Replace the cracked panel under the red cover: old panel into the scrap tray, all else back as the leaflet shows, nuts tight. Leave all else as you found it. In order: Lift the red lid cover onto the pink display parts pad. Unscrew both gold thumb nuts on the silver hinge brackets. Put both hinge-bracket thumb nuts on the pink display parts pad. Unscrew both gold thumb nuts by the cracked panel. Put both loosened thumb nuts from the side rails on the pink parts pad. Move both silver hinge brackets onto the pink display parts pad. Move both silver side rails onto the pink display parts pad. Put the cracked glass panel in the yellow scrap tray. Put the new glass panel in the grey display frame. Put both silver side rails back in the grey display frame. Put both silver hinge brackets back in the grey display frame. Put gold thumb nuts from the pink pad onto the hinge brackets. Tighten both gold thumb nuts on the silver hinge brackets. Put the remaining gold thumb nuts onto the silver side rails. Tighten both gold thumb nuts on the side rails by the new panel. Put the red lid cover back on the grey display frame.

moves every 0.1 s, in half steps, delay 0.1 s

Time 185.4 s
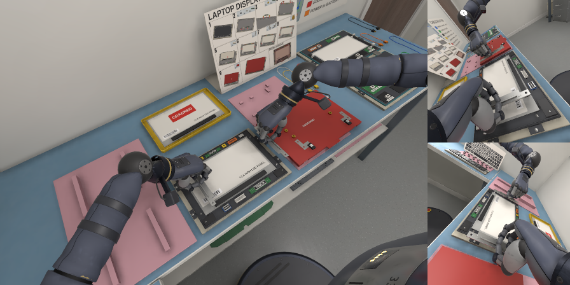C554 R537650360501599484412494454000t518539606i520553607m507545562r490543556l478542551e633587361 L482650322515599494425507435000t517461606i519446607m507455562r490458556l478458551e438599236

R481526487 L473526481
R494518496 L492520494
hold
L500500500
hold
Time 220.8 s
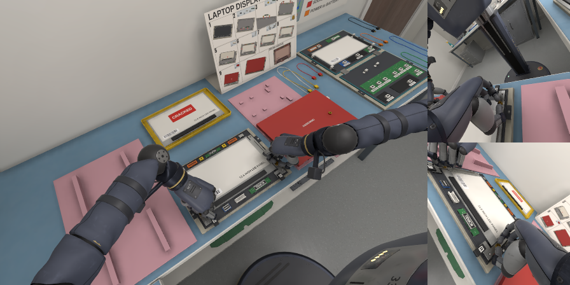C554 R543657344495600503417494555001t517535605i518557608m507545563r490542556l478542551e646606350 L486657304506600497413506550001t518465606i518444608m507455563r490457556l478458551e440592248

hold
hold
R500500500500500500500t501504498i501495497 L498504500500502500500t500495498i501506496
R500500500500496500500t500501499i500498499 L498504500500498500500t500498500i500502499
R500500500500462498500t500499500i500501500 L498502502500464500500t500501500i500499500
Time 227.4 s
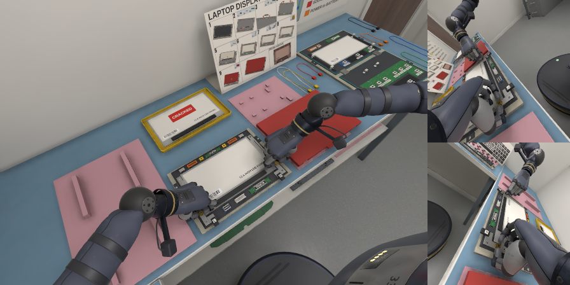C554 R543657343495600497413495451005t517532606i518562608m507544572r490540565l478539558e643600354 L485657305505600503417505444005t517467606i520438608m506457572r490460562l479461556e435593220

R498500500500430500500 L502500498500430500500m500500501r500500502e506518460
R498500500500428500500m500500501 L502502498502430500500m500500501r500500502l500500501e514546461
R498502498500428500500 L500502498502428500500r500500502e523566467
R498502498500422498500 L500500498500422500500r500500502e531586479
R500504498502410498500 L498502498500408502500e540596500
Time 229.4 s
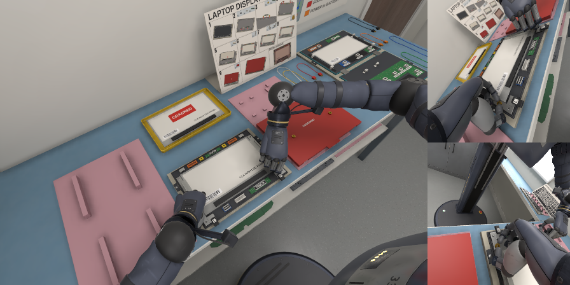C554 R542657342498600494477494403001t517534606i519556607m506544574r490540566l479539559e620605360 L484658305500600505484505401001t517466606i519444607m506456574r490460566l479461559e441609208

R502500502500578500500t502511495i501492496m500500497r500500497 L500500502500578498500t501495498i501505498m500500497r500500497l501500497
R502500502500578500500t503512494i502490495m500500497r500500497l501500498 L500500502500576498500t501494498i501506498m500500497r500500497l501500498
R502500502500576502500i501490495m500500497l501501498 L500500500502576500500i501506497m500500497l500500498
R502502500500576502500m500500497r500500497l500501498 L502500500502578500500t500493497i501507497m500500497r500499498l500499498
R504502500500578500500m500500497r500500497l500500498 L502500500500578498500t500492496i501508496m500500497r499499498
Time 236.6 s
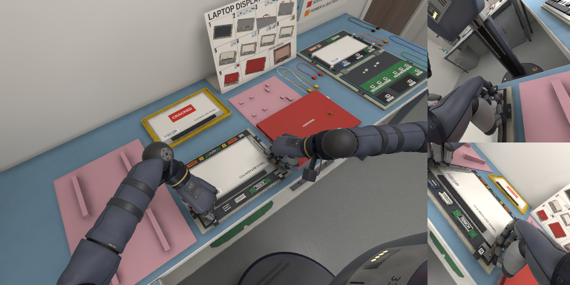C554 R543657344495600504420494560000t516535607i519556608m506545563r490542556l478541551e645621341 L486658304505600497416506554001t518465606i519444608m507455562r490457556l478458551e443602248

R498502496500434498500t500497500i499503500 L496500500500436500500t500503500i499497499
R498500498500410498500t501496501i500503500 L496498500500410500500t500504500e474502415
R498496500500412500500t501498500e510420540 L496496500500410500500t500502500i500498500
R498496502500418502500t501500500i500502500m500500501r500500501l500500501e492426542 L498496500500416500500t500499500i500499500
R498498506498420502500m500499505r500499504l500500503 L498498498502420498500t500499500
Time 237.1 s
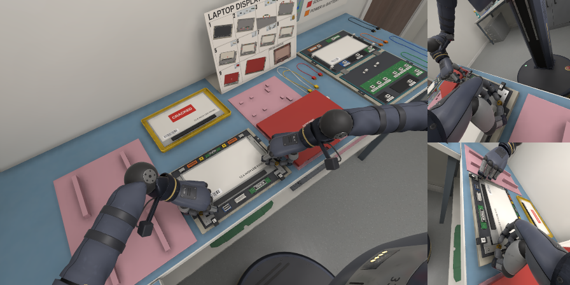C554 R543657343495600501400495500006t516531607i518560608m506545563r490542556l478541551e649608347 L485657305505600500400505493006t518469606i518441608m507455562r490457556l477458552e439603234

R498498504498422500500t501501500m500500506l500499503 L500500498502420498500t500499500i500498500m500501505r500502504l501502502
R498498500500420500500m500500506r500499507l501498506 L500500498500420500500m500502507r500501504l500501503e493482434
R498498498500420502500m500500506 L498500498500420500500m500501509r500502507l501502505
R498500498498420500500r500500504l500500503 L500500498502420500500l500500503e502498448
R498500498498418500500r500500502l500500502 L502502496502422500500m499500505r500500504l500500503e514530453
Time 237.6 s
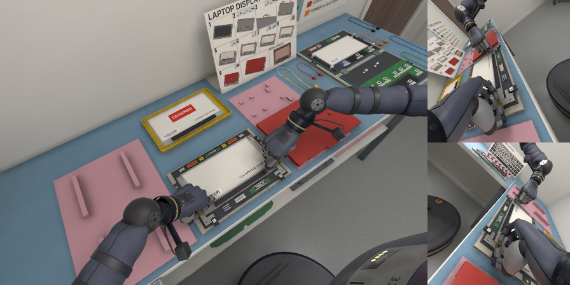C554 R542657343495600496426494433005t517532607i518561608m506544572r490540564l479539558e640604354 L484657305504600504432505427005t518468606i518439608m507457570r490459562l478460556e436599215

R498500498500418500500m500500502r500500502 L502502498500420500500r500500502l500500502e526562461
R498502498500418500500 L500502498500418500500r500500503l501501503e537580474
R500504496500410498500e409494520 L498502498500410500500
R500504498502408498500 L498502498500406500500e541578516
R500502500502438500500 L498500500502436502500
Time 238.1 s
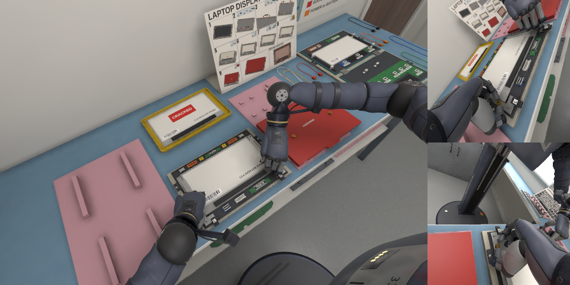C554 R542657342499600493498493400005t517532607i518561608m507544574r490540566l478539559e619607359 L484657304500600506504506400005t518468606i518438608m506457574r490460566l479461559e443614207

R500500500 L500500500500474502500
R500500500502496498500
hold
Rt499503500i500497500 Lt499497500i500504500
R500502500500502500500t499505500i500495500 L498502500500502500500t499495500i500505500
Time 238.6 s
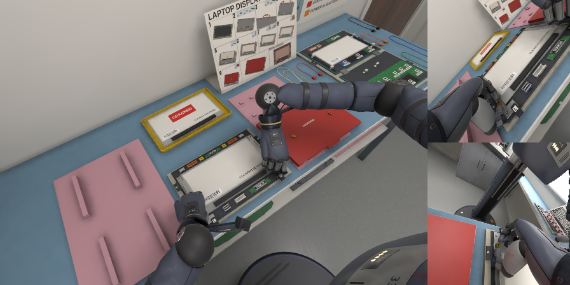C554 R542657342501600494517494402005t518532607i518561608m507544574r490540566l478539559e611606360 L484657304499600506524506403005t518468606i518438608m506457574r490460566l479461559e447622210

R500502500500504500500 L500500500500504500500i500505500
R500502498500504500500t500503500i501495500 L500500500500506500500t500502500i501506500
R500502498500508500500t500501498i501497498m500500499 L500500502500510500500t500501499i500502499
R500502500500540500500t501506495i502493495m500500497r500500497l501500498e538496498 L500502502500540500500t501496497i501506496m500499498r500500498l500500499
R500502502500576500500t501510493i502490493 L502504500498576500500t501490495i501508494m500500497r500500497l500500497
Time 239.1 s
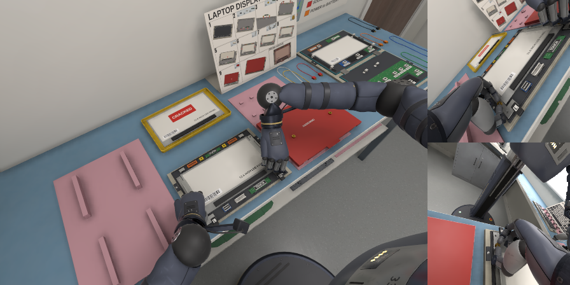C554 R542657342500600494509494401000t518535606i519556608m507544574r490540566l478539559e612606360 L484658304499600506515506401001t517467606i518443609m506457574r490460566l479461559e447621209

R502500502500588500500m500500497r500500497l501501497 L502500500500588500500t501489495i502510494l501500497e460420496
R502500502500582500500t501512495i501490495m500500497r500500497 L502500500500582498500t501488494i502511494m500500497r500500497e461418514
R502500502500578500500m500500497l501500498 L500500500500576498500m500500497r500500497l501499498e469432527
R502500500500578502500m500500497r500500497l500500498 L500500500500576500500m500500497l500500498
R502500500500578502500t502512494m500500497r500500497l500500498 L500500502502578500500m500500497r500500497l500500498
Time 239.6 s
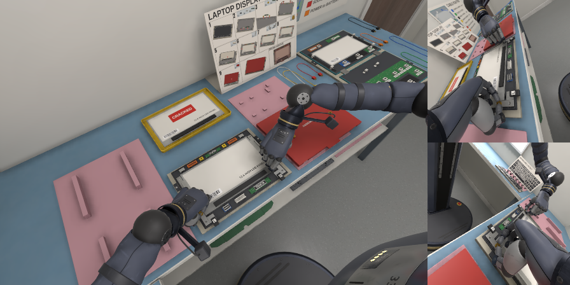C554 R542658343497600496437495422000t517535606i519556608m507544569r490540561l479540555e632605357 L485658305503600504443505418000t517465606i518443608m506457569r490460562l479460556e437602210

R502502500500580500500 L502500502502580498500m500500497r500500497l500500498
R502502500500582500500i502489494m500500497r500501497l500501498 L502500500500582498500e503506564
R502502498500582500500e543502476 L502500500500584500500m500500497r500499497l500499498
R502502496500582500500m500500497l500501498e530536467 L502500500500584500500
R502502496500582500500e518568457 L502500500500582500500
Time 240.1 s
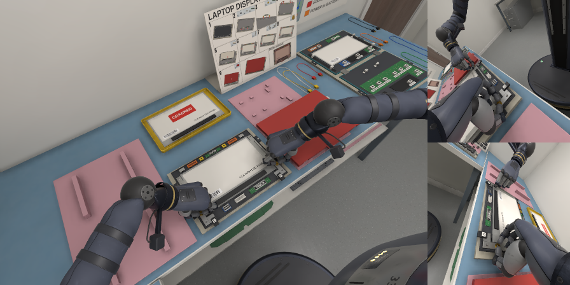C554 R543657344495600500401495487000t517535606i519556608m507544565r490541558l478541552e647602351 L485658305506600501402506480000t517465606i519444608m506457565r491459558l479460553e437602225

R500502496500586500500m500501498r500501499l500501499e500584454 L502500500500586500500m500499499r499499499l500499499
R500502496500596500500 L502500498500596500500
R500500498500580502500 L502500500500578502500
R498500498502542502500t503512494r500501499 L500500500500538502500m500499499r500499499
hold
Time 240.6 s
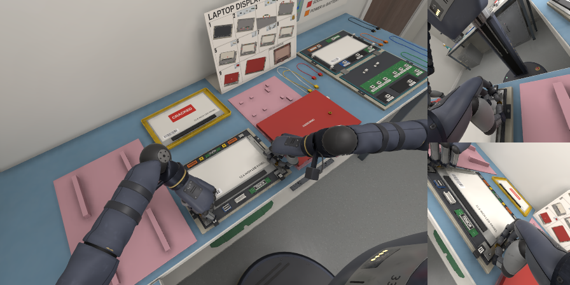C554 R543657344495600503419494558000t517535606i519556608m507545563r490542557l478542551e646620341 L486658304506600497415506552000t518465606i519444608m506456563r490458557l478458551e443603247

L500500500
L500500500498500500500
hold
hold
R498502496500502500500t502506497i501495497 L500500500500502500500t501494497i501506497
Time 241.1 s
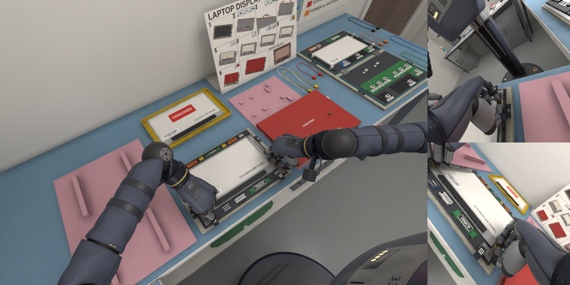C554 R543657344495600504420494559000t517535606i519556608m507545563r490543556l478542551e645622340 L486658304506600496415507553001t518465606i519444608m506455562r490458556l478458551e443603248

R498502496500496500500t499500500i500499500 L498500500500496500500t500500501i500501500
R498502496500456498500t500498500i500501500 L498500500500458502500t500502500i500498500
R498502498500416498500t500497501i500503500 L496498500502420502500t500503501i500497500e475500425
R498498498500408500500t501496500i500503499e520420537 L496498500502408500500t500504501i500497500
R498496500500412500500e500420544 L496498500500410498500t500502500
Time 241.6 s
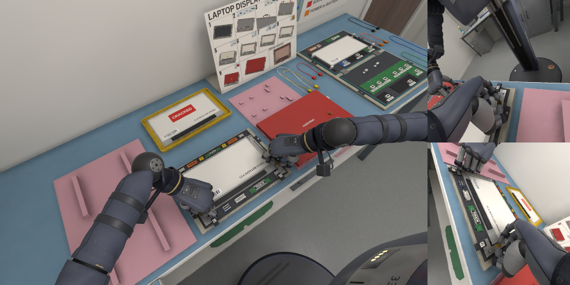C554 R543658343495600501403495523004t516533607i518559609m507545563r490543556l478542551e649614343 L485657305505600499402505517004t518467607i518441608m506455562r490458556l478458551e441603240

R498496504500416500500t500499500i499503500m500500502r500499501l500499501e484438541 L498498500500416498500t500500499
R498498506500420502500t500501500m500499506r500497503l500500503 L498498498502420500500i500498500m500501504r500502502l500501502
R498498502498422502500t501502500m500498507r500498506l500499504 L498498498502420500500m500501506r500502506l500501503
R498498500498420500500m500499507r500499504l501497504 L498500498500420500500l500501503
R498498500500418500500m500500506r500500503l501498504 L500502496500420500500m500500506l501501505
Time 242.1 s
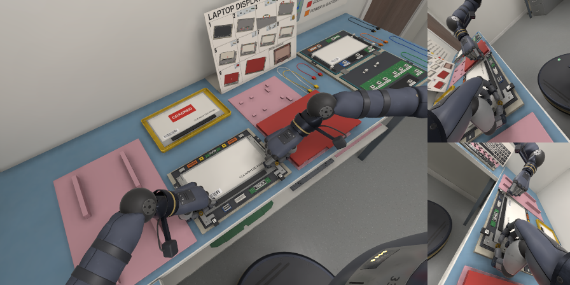C554 R543657343495600497414494450005t517532606i518562608m507543569r490540560l478541554e644603352 L485657305504600503418505443005t518468606i518439608m506456567r490460560l478459554e437601219

R496500498500418500500r500500502l501499504 L500502498502420500500m500500506r500500502e508512450
R498502498500420500500r500500502 L502500498502420500500r500500502l501501504e520546457
R500502498500420500500r500500502 L502500498500420500500m500500503r500500502e532574466
R500502498500414498500r500500502l500500501 L500502498500414500500r500500502e541584484
R498502498500406498500r500500502e403492518 L498504498500404500500r500500502l500500501
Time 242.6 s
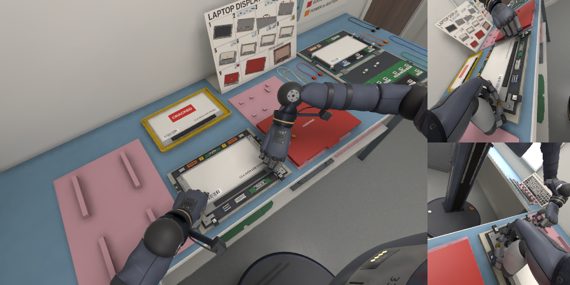C554 R542657343497600494473494404005t518533606i518562608m507544573r490540564l479539559e626607358 L485657304501600505480505402005t518468606i518438608m506456574r490460564l479461559e440609207

R498502498500424498500r500500502 L496502498502420502500r500500502
R500500500502462498500 L496498500502460502500
L500500500
hold
R500502500500500500500t499499500
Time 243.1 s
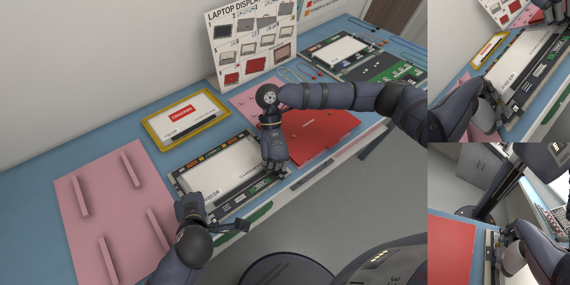C554 R542657342501600494517494402005t518533606i518562608m507544573r490540566l479539559e611606360 L484658304499600507524507403005t518468606i518438608m506456574r490460566l479461560e447621209

hold
hold
R500500500500502500500t500504501i501494500m499500501 Lt500495500i500506499
R500500500500504500500 L500500500498504500500
R500502500500504500500i501494499 L500500502498506500500
R500502498500512500500t499498499i500499499 L498500502500512500500t500502500i500501500
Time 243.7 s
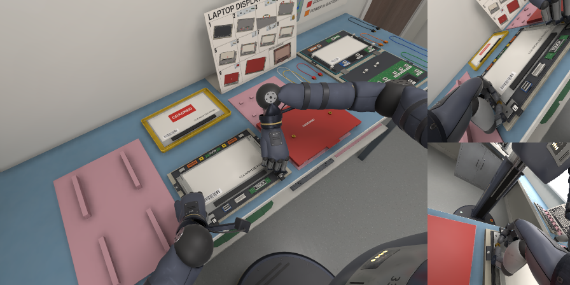C554 R542657342501600494515494401001t518535607i519558609m506543574r490540566l479539559e611606360 L484658304499600506522506403001t518465607i518442608m506456574r490460566l479461560e447621209

R500502500500544500500t500502497i501495497m500500499r500500499l500500499 L500502502500544500500t500497498i501504498m500500499r500500499l500500499
R500502502500578500500t501508495i502492495m500500497r500500497l500500497e574498493 L502504502498578500500t501492495i502508495m500500497r500500497l500500497
R500500502500586500500t502510495i502491495l501500497 L502500502500586500500t501489494i502510494l501500497e460422498
R502500502500582500500t502511495i502491495m500500497r500500497 L502498502502582498500m500500497r500500497e461416516
R502500502500578500500i501491495m501500497r500500497l501501498 L500498500500578498500t502489494i502511494m500500497r500500497l501499498e469432527
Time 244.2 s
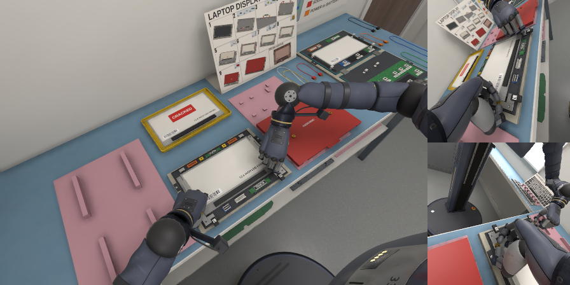C554 R542658343498600495461494408000t517534606i520556607m506543571r490540563l479539557e624606359 L485658305501600505467505406000t517465606i519443607m506456571r490460563l479461557e441610208

R502500500500578502500m501500497l501500498 L500498500500576498500t502488494m500500497l500500498
R504500500500580502500t503512494i499489494m500500497r500500497l500500498 L502498502500578498500m500500497r500500497l500500498
R504500500500580500500m500500497r500500497l500500498 L504500500500580498500m500500497r500500497l500500498
R502502500500582500500 L504500500502582500500e503506564
R502502498500582502500m500500497r499501498l500501498e545508472 L504500500502582500500m500500497r500499497l500499498
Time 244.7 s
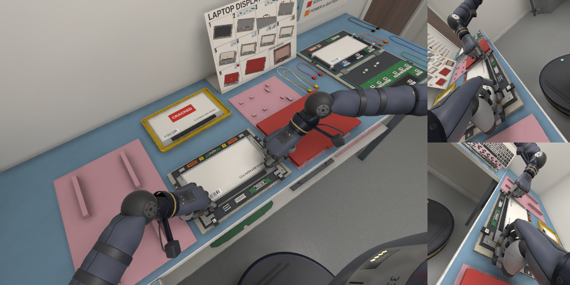C554 R542658344496600498409495459000t517535606i519556608m506543567r491540559l479540554e643602353 L485658305505600503412506452000t517464606i524444608m506456567r490460559l479460554e437602218

R502502496500582502500e532542462 L504500498500582500500
R502502496500582500500e516570455 L504500498500584500500
R502502496500588500500m500501498r500501499l500501499e498586454 L502500498500588500500t504489494m500499498r499499499l500499499
R502502496500596500500 L502500498500596500500
R500500496502576502500 L502500498498574502500
